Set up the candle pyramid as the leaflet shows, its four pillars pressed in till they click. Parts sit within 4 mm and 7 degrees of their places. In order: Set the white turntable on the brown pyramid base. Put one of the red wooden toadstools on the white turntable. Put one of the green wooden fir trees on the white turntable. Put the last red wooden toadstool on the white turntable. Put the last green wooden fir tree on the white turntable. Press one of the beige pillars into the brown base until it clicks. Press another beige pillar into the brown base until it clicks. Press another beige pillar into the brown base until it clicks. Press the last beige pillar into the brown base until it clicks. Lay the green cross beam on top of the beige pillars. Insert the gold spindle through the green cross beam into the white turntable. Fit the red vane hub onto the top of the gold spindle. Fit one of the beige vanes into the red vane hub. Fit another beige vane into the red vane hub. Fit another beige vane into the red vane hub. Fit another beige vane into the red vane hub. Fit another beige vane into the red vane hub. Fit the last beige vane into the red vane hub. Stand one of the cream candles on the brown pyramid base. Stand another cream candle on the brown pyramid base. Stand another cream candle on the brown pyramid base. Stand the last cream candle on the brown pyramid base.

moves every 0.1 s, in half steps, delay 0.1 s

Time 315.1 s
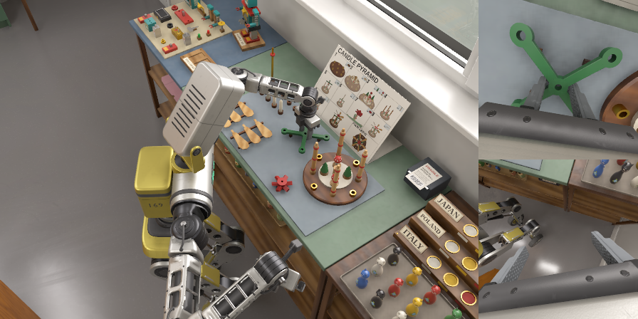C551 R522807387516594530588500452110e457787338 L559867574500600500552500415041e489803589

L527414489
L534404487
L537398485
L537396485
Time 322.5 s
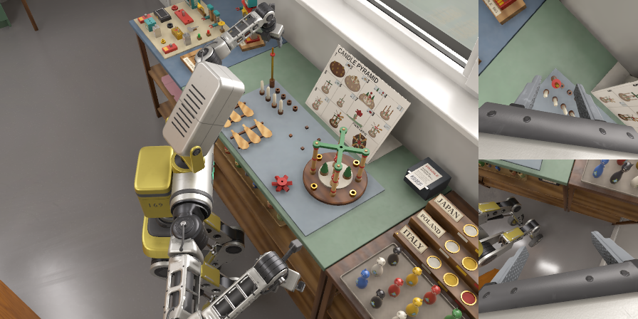C551 R522807387516594530588500452110e457787338 L527815658518593533588500452058e463786598

hold
hold
L503512499500500500476
L504526498
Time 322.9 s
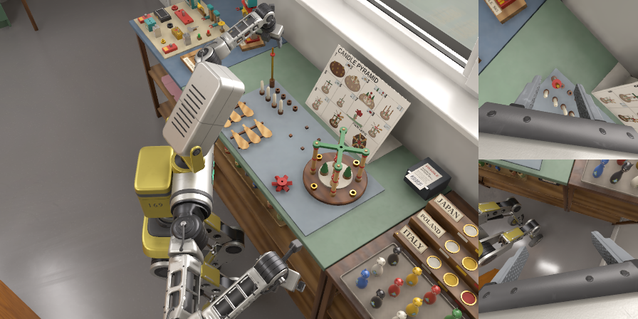C551 R522807387516594530588500452110e457787338 L527815658518593533588500453058e463786598

L501540498
L501546498
L500536500
L500522500
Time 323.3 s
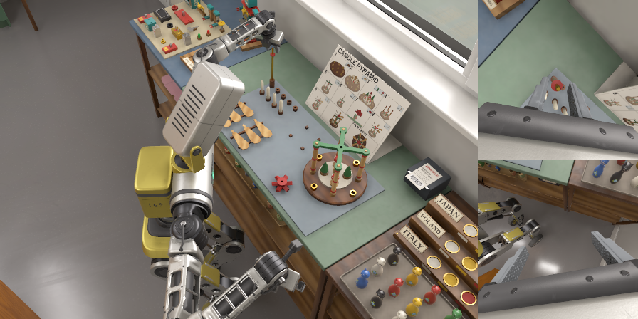C551 R522807387516594530588500452110e457787338 L528824658517593533588500453034e461787599

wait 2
L500500500
hold
L500500500500500500466
hold
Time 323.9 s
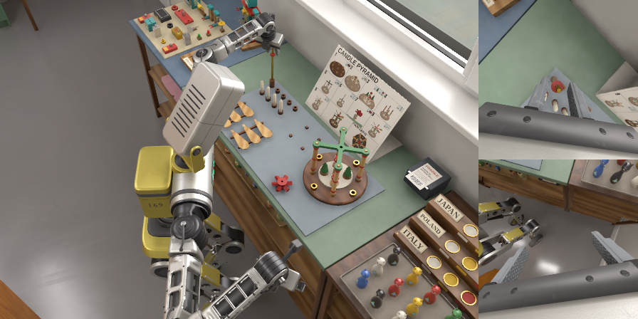C551 R522807387516594530588500452110e457787338 L528826658517593533588500453034e460787599

hold
hold
hold
L500494500
L500488500
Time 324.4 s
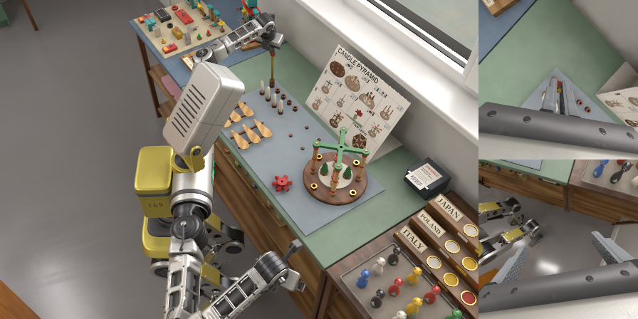C551 R522807387516594530588500452110e457787338 L528826658517593533588500453007e460787599

L501476498
L501466498
L500456500
L501450498
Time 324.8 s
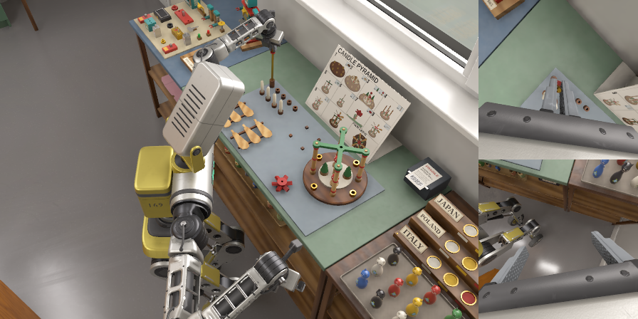C551 R522807387516594530588500452110e457787338 L528821657517593533588500453007e461787598

L504450491500504500500
L510454478500510500500
L520460458500518500500
L529466440500526500500
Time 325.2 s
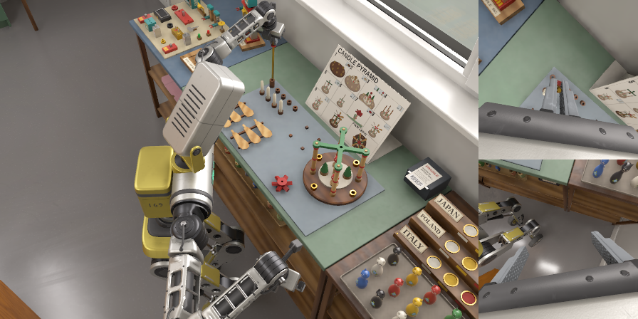C551 R522807387516594530588500452110e457787338 L529810654519593532586500448007e464786598

L535470422500532500500
L540474411500536500500
L541476406500538500500
L542476405500538500500
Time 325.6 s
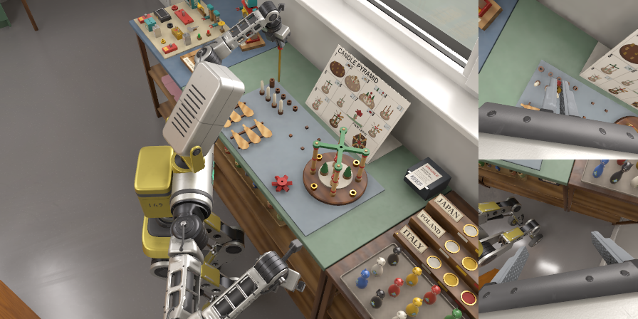C551 R522807387516594530588500452110e457787338 L536804640525593528573500432007e463786598

L542474405500540500500
L543474406499540502500e522492496
L541474406497538501500e525488495
L542474405498538499500e529490493
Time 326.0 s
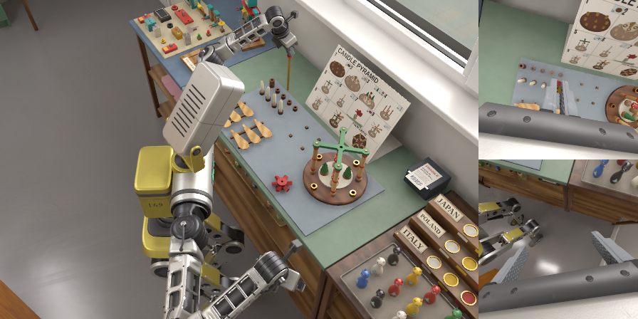C551 R522807387516594530588500452110e457787338 L544799619532593520551501414007e466785598

L539474405500538500500e535490492
L541472406500538500500e538484490
L541474406500538500500e544486489
L539474405500540500500e546486486
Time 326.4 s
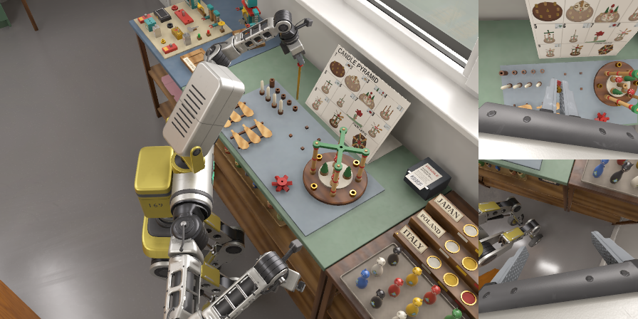C551 R522807387516594530588500452110e457787338 L553793599536593510524500403007e473782596

L540476404500540500500
L539472405500538500500
L539474405500538500500
L539474405498538499500
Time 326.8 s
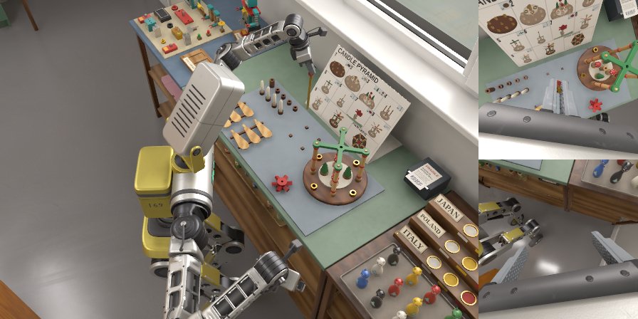C551 R522807387516594530588500452110e457787338 L562787576537593498492501400007e487778591

L539474405498538499500
L539474405500538500500
L538474407500538500500
L536474406500538500500e552472453
